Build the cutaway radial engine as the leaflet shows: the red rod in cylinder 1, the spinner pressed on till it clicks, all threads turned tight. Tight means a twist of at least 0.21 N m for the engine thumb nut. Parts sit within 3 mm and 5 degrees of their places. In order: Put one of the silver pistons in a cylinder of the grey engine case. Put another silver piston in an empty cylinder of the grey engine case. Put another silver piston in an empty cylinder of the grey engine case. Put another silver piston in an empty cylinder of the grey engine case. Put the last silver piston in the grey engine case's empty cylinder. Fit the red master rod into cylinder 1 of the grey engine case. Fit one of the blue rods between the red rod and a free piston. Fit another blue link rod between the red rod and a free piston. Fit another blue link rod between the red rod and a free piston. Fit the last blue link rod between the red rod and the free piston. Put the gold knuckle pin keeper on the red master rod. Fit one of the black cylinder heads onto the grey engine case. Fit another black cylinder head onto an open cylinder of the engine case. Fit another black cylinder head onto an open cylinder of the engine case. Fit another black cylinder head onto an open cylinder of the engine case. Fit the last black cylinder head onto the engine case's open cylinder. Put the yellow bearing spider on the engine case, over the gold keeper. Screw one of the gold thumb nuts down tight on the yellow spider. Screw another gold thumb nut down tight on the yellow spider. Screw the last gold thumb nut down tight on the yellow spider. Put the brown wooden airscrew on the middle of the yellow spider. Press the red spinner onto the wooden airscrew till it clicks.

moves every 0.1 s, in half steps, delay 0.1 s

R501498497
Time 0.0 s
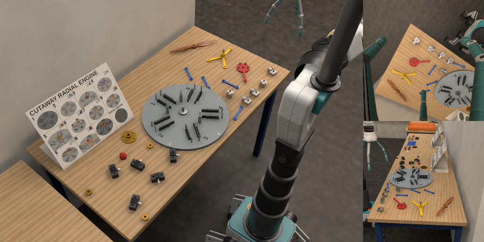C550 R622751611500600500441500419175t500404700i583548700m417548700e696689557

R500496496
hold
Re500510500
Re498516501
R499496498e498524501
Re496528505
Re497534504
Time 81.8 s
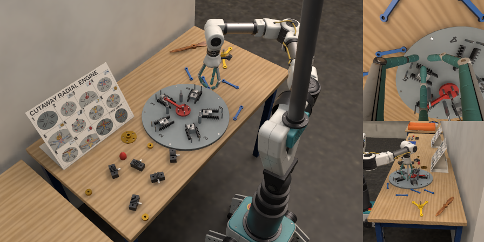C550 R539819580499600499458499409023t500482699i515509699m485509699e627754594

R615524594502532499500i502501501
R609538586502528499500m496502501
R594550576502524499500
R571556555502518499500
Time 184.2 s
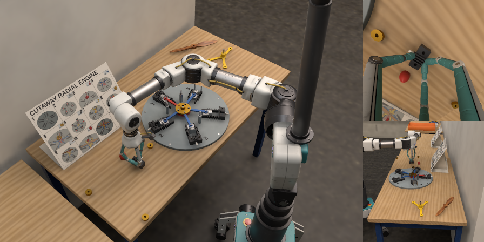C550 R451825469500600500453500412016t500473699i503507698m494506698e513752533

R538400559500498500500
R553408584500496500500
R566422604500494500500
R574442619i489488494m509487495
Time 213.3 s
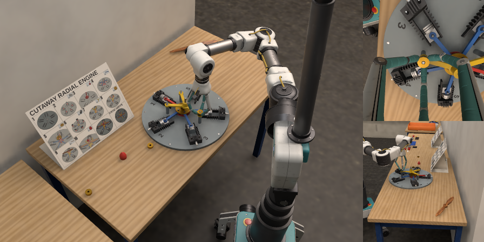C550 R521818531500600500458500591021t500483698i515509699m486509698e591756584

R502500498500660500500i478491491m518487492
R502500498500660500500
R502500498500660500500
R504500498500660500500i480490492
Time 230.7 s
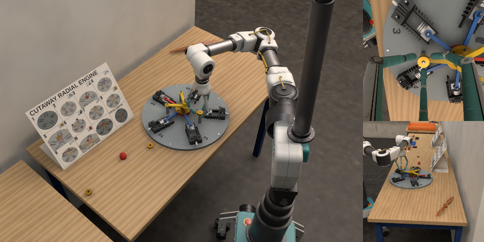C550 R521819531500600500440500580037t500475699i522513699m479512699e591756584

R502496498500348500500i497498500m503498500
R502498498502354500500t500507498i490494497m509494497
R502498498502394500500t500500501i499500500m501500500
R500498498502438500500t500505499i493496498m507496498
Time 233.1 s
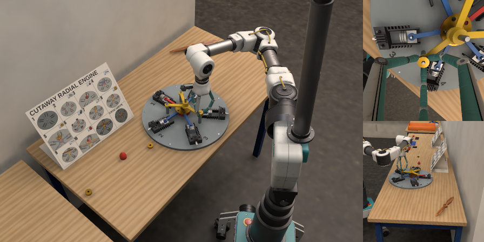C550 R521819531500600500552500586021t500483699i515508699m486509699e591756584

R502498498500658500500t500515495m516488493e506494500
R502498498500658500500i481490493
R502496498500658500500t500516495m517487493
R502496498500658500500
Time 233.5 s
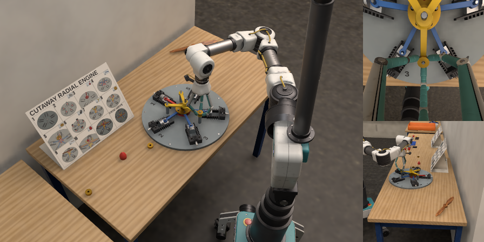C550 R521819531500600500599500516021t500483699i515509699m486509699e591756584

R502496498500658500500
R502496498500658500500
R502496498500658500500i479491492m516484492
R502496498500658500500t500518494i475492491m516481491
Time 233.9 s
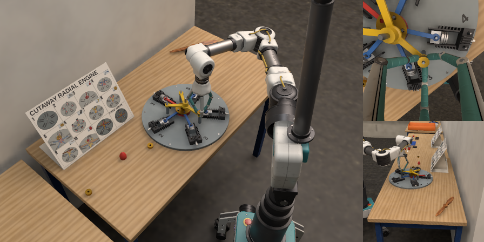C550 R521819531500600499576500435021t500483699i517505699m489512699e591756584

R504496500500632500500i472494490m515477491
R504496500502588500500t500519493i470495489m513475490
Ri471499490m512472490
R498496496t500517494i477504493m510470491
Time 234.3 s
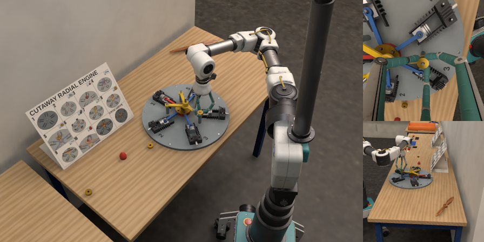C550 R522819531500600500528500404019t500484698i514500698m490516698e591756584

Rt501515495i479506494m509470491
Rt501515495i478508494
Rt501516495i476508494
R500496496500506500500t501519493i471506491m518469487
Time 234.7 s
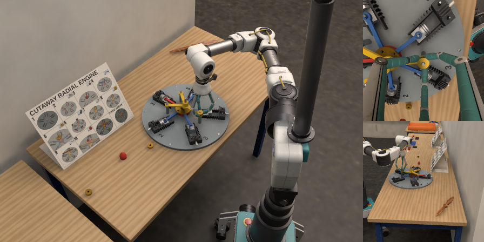C550 R521819531500600501527500404019t500484698i514502698m486512699e591756584

R500496496500530500500i470506490
R500496496498552500500m517470488e506492500
R500496496500552500500t501518494i471507491
Rt501519494i470507491m517469488
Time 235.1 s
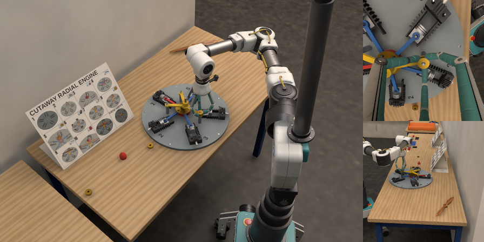C550 R521819531500600500507500400019t500485698i515501698m486512699e591756584

hold
hold
Rt501517494i471507491m516470489
Rt501516494i472507492m516471489
R500496496500508502500t501515495i474507492m515472490
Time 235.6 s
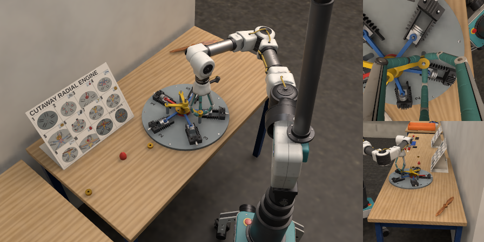C550 R521819531500600500501500400019t500485698i515501698m486512699e591755584

R500496496500520502500t501515495m515473490
R500496496500524502500t501515495
Rt501515495m514473490
R500496496500510500500
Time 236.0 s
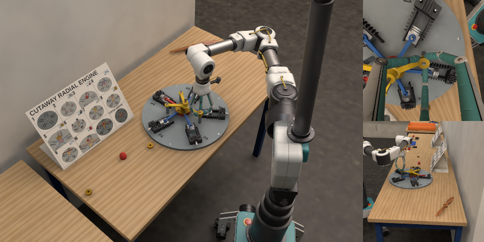C550 R521819531500600500492500400019t500485698i515500698m487513699e591755584

hold
hold
R500496494500514500500
R500496494500524500500
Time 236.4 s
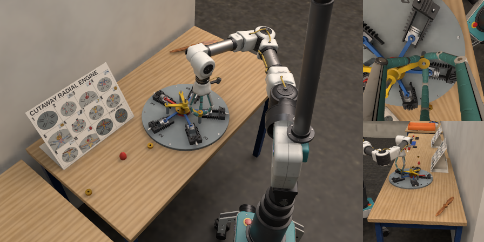C550 R521819531500600500490500401019t500485698i515500698m487513699e591756584

R500496496500524500500
hold
hold
hold
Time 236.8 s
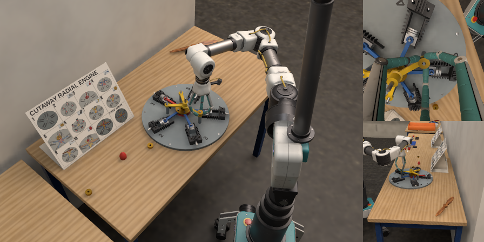C550 R521819531500600500481500402019t500485698i515500698m488514699e591756584

hold
Rt500508498i489500497m509489496
Rt500499500i500500501m500500501
Ri501501500m499500500
Rt500499500i500503500m497500500
R500496496t500499500i501503500m497500500
Rt500498500i501503500m497501500
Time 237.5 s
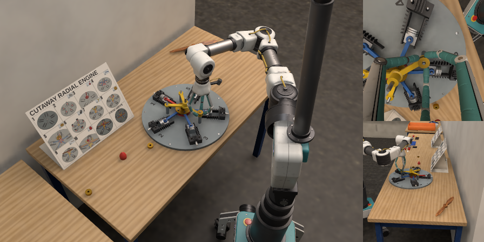C550 R521819531500600500480500402025t500482699i518499698m486516699e591756584

Rt500491500i507510500m492501500
Rt500491500i508513500m492499500
Rt500494501i506512501
Ri501505501m497498500
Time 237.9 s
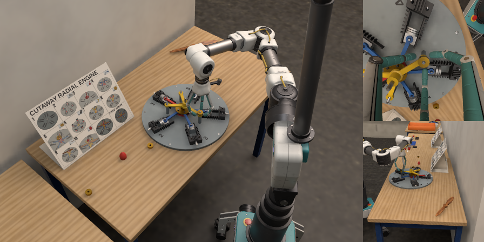C550 R521818531500600500480500402042t500473699i525512699m478515699e591756584

Ri498501501
hold
hold
hold
R502480498
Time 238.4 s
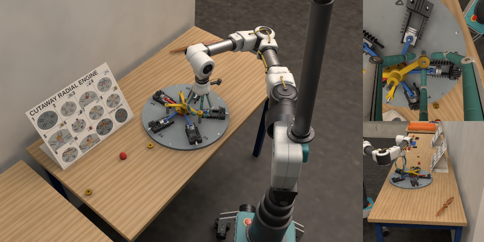C550 R521818531500600500480500402041t500473700i524513700m477514699e591756584

R500462494500496500500t500503500i497499500m501498500
R481436485500482500500t500505499i494497499m505497499
R457426470500462500500t500516495i480489493m519489494
R430434456500432500500t500502500i497498500m502499500
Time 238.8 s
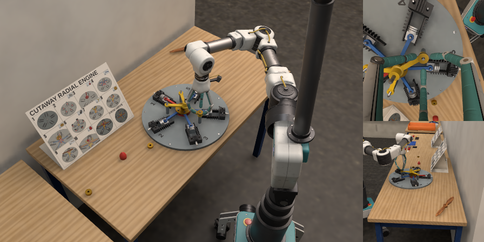C550 R520812530500600500484500401032t500477699i519511699m480512699e589755584

R412456445500404500500t500495502i506503502m495503502
R404476439500384500500e381498470
R402490437500376500500m496502501e387498466
R400498436502372502500e390498460
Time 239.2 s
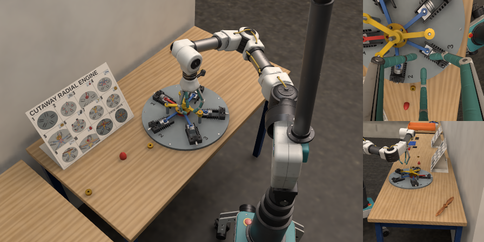C550 R504806521501600500543499410035t500476700i520512699m479512699e567754579

R400504436500372502500e396502456
R400510436500372502500e400506452
R402516438500372502500e406508449
R404524439500372502500e412510447
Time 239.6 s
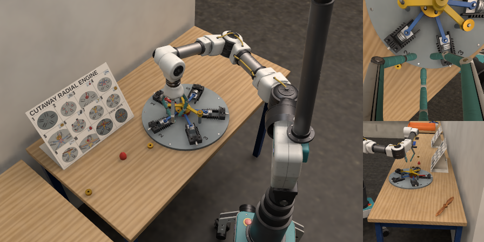C550 R489807512501600500587499451035t500476700i521512699m479512699e553754573

R406530441500372502500
R408542443500372502500
R414554445500372502500
R426574453500376502500
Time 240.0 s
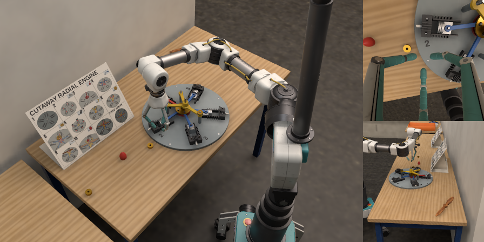C550 R474812503501600500598499519035t500476700i521512699m479512699e539755564

R439588460500386502500
R459590473500412502500
R475580483500442502500
R490554490
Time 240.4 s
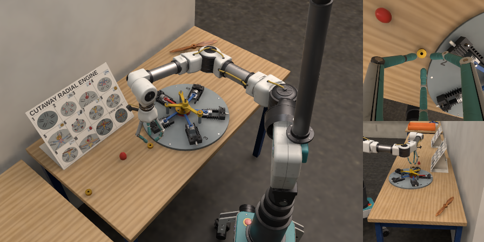C550 R464828497501600500568499573035t500476700i521512699m479512699e530762556

hold
hold
hold
hold
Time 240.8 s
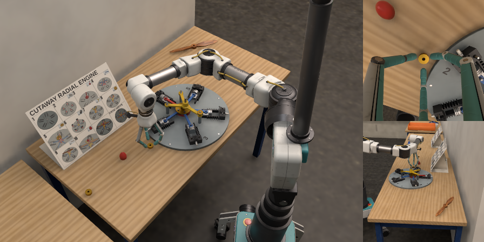C550 R463831497500600500565500576035t500476700i521512699m479512699e530764555

R504514498
R504528498
R504532498
R502524498
R502512498
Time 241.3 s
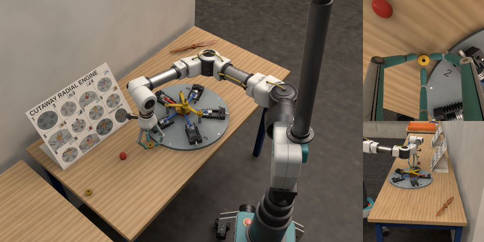C550 R463835497500600500565500576035t500476700i521512699m479512699e530766556

hold
hold
Rt500504500i497499500m502499500
Rt500506500i496498500m504498500
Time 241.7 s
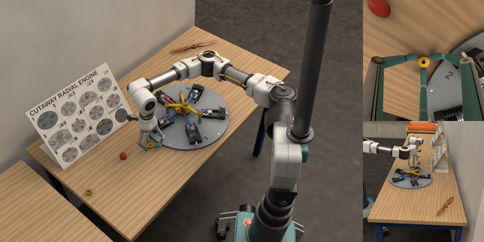C550 R463837497500600500565500576035t500476700i521512699m479512699e530766556

Rt500506500i496498500
Rt500505500i496497500m504498500
Ri496498500m504498500
Rt500503499i497498499m502498499
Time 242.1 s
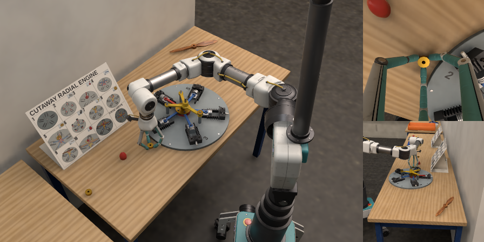C550 R464837497500600500565500576025t500482700i517510700m483510699e530766556

Rt500507497i491495497m508495497
Rt500512496i486492495m513492495
Rt500512496i486491494m514492495
hold
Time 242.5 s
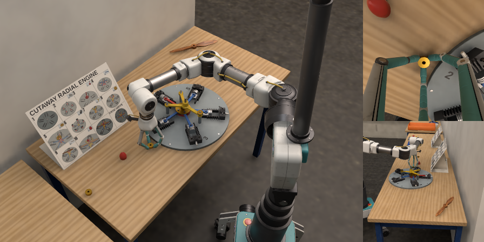C550 R464837497500600500565500576022t500484699i515509699m484509699e530766556

Rt500510497
Rm515492495
hold
hold
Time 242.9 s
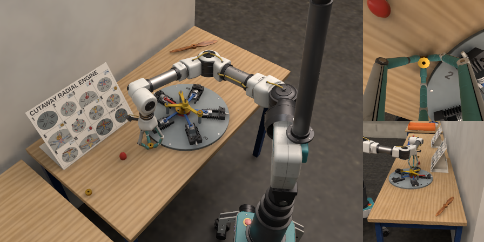C550 R464837497500600500565500576021t500484699i515509699m484509699e530766556

R502486498
R502470500500496502500
R504442502500484502500
R506416506500468500500
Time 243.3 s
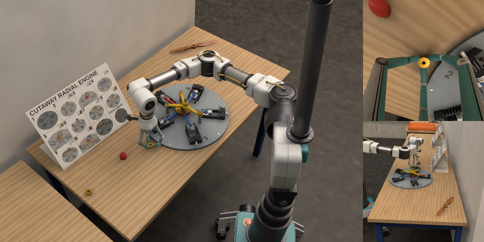C550 R463836497500600500565500576021t500484699i515509699m484509699e530766556

R509396516500438500500
R513390528500412500500i487493495
R520394547502394500500
R528406563502386500500t500512496i484492494m516490493
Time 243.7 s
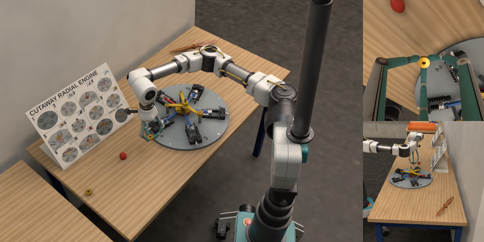C550 R465819500500600500535500594021t500484699i515509699m484509699e532758558

R533426581502384500500t500513495i482490493m518489492e556464546
R539444593500384500500t500515495i481489492m521488492
R542464603500384498500
R544480608502384498500
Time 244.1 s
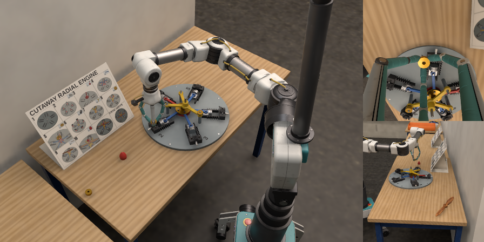C550 R470808513499600500472500596021t500485699i515509699m484509699e542753566

R544492608502382498500
R544500610502382500500
R544506610500388500500
R542514607502398500500
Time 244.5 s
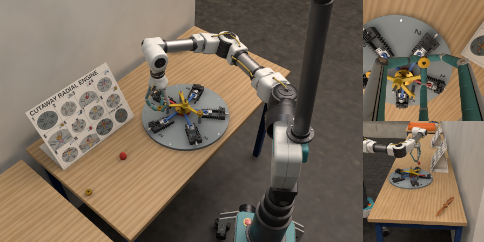C550 R476807531500600500420500560021t500485699i515509699m484510699e554753574

R535526587502424500500
R526532561502452500500
R515526533502476500500
Rt500509497i486493495m514491494
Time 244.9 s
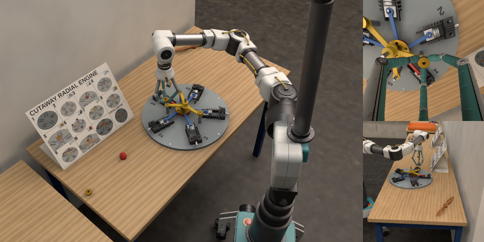C550 R481810544500600500403500525021t500485699i515509699m484510699e562755577

hold
hold
Ri487493495
hold
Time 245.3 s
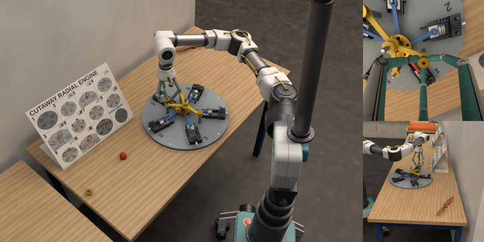C550 R482813546500600500402500521021t500485699i514509699m484509699e564755578

R502498496
R502502496
R504508494m516492494
R504514496
R502514496
hold
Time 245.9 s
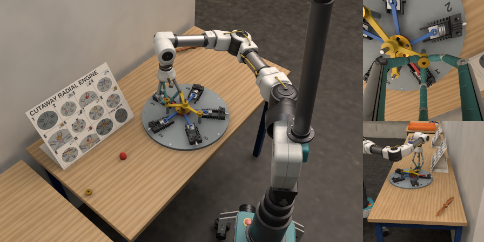C550 R482814546500600500402500521021t500485699i515509699m484509699e564756578

hold
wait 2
R502498500
R502502502
R502506502
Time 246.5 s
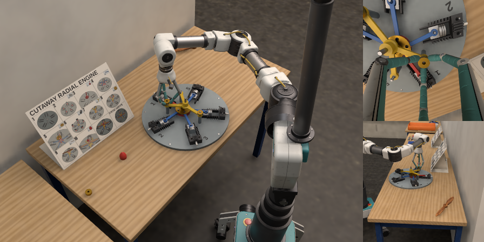C550 R482815546500600500402500521021t500485699i515509699m484509699e564756578

R502510500
R500510498
R500508498500502500500
R500504498500518500500
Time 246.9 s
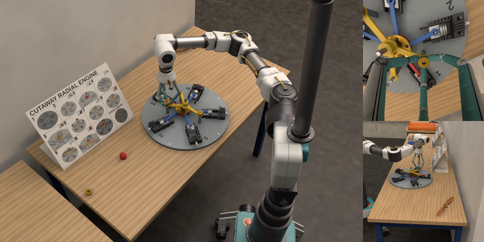C550 R482817546500600500402500521021t500484699i515509699m485509698e564757578

R502500498500542500500t499509498i485493495m514492495
R502498500500582500500t499511497i483493494m516491494e504498502
R502498500498618500500t499513496i481492493m518489493
R502498500498642500500t499515495i479491492m520488492
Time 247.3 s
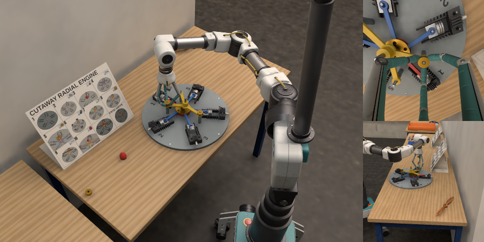C550 R482818546500600500411500546021t500484699i516508699m485510698e564757578

R502498500500654500500
R502498500500658500500i478491492m519488492
R502498498500658500500i478492492e500500500
R502498500500658500500
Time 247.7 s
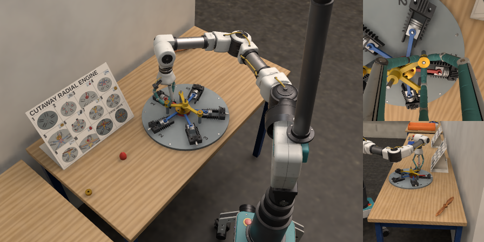C550 R482818546500600500474500597021t500484699i515508699m485509698e564757578

R504498500500658500500
R504498500500658500500
R504498498500658500500
R504498498500658500500e500500500
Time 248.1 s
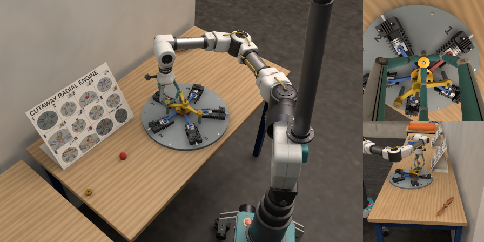C550 R482818546500600500548500588021t500484699i515508699m485509698e564757578

R504498498500660500500
R504498498500660500500
R504498498498658500500
R504498498498658500500
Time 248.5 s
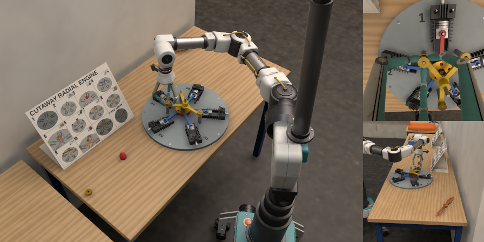C550 R482818546500600500600500509021t500484699i515508699m485509698e564757578

R504498498498658500500e500500500
R504498496500658498500
R504498496500658498500
R504498496500658500500
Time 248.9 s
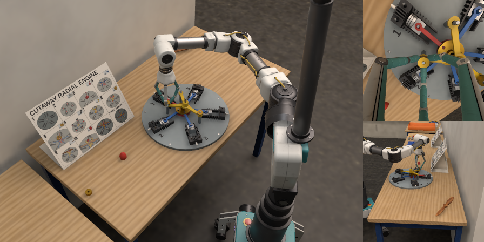C550 R482818546500600500571500430021t500484699i515508699m485509698e564757578

R504498496500658500500
R502498496500658500500e500498500
R502498496500658500500
R502498496500658500500
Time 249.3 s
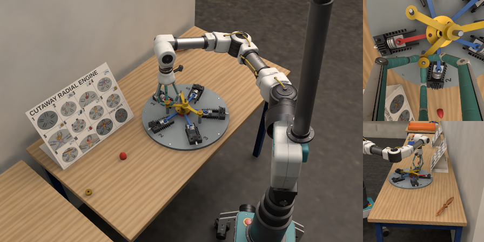C550 R482818546500600500493500400021t500484699i514508699m484509698e564757578

R502498496500650500500t500511497i484494495m515490495
R500498498498610500500t500504499i495498498m505497498
R500498498t500499500i501500500m499500500
R500498498500516502500t500499500i501500500m499501500
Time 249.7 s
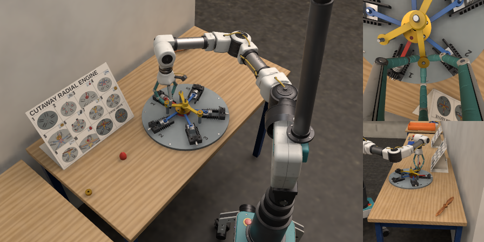C550 R482818546500600500427500432022t500484699i515509699m484509699e564758578

R502498498500488500500t500498500i501501500m498501500
R502498498502456500500t500498500i501502500m498501500
R502498498500428500500t500494500i504503500m496502500
R502498498500394500500i504503500
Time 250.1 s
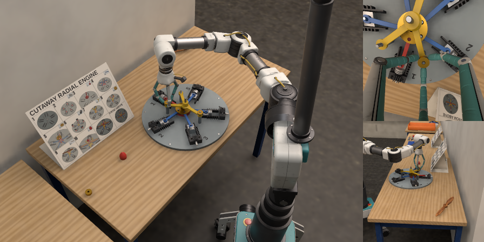C550 R482818546500600500432500426028t500481699i517510699m482511699e564758578

R502498498500372500500t500496500e504496502
R502498498502356500500
R502496498502350502500m499500500
R502496496500348500500m499500500
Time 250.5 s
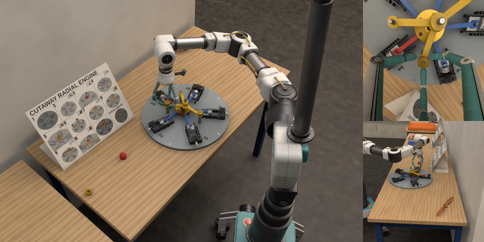C550 R482818546500600500495500400036t500475699i521512699m479512699e564757578

R502496498500348500500m500500501
R502498498500346500500
R500498498500346500500
R502498498500346500500e500496500
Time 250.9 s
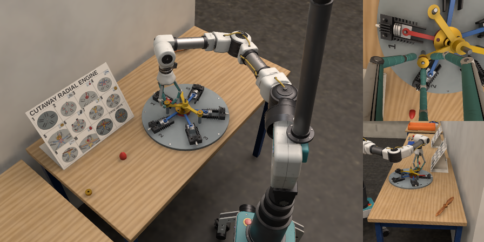C550 R482818546500600500571500429036t500475699i521512699m478512700e564758578

R502496496502348500500
R502496496502348502500
R502496496500348502500
R502498498500346500500
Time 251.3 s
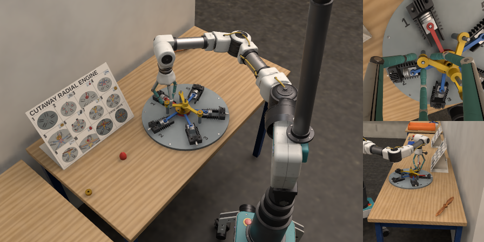C550 R482818546500600500600500506036t500475699i521512699m479512700e564757578

R502498498500346500500
R502498498500346500500
R502496498500346500500e500496500
R502496498500348500500
